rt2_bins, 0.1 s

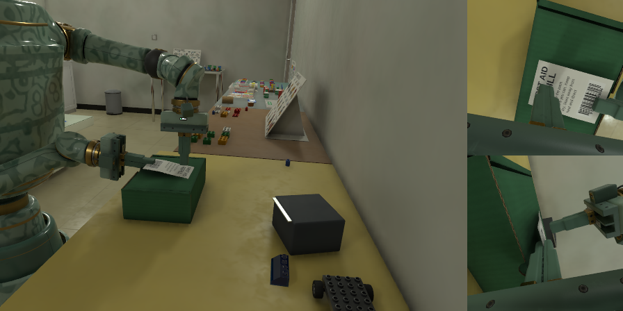R 452 -19 875, 99 2 -10, 10 2 99, 0. L 542 -17 890, 0 -13 -99, -100 -6 0, 0. Base. Camera 731 -756 1176, -8 94 -33, 99 10 5

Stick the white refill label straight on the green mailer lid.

0 128 128 128 128 128 128 255 128 128 127 128 128 128 255 128 128 128
